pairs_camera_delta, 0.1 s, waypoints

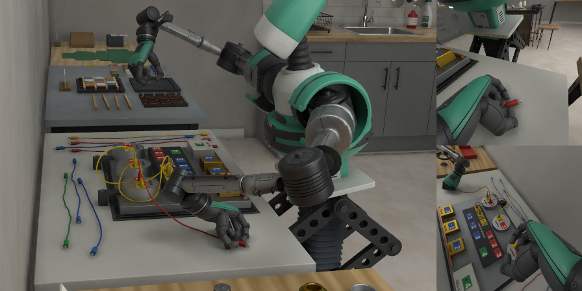R -196 -188 2042, 39 89 22, -60 43 -68, 11, tips 17 28 107, 17 66 108, 6 43 74, -10 40 66, -21 39 60. L 54 241 1577, 40 92 -3, -55 21 -81, 8, tips 17 -30 107, 18 -63 108, 6 -44 74, -10 -41 66, -22 -39 60. Base. Camera 680, 4 -96 -29

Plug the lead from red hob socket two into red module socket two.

R: position x=+0 y=+0 z=-1 rotation rx=+0.2 ry=+0.0 rz=+0.1 grip=-1 thumb thumb_x=+0 thumb_y=-1 thumb_z=+0 index index_x=+0 index_y=+0 index_z=+0 middle middle_x=+0 middle_y=+0 middle_z=-1 ring ring_x=+0 ring_y=+0 ring_z=+0 little little_x=+0 little_y=+0 little_z=-2 | L: position x=+0 y=+0 z=+0 grip=-6 thumb thumb_x=+0 thumb_y=-3 thumb_z=+0 index index_x=+1 index_y=+6 index_z=+0 middle middle_x=+0 middle_y=+0 middle_z=-1 ring ring_x=+0 ring_y=+0 ring_z=+0 little little_x=+0 little_y=+0 little_z=+0 | base forward=+0 left=+0 turn_left=+0.0
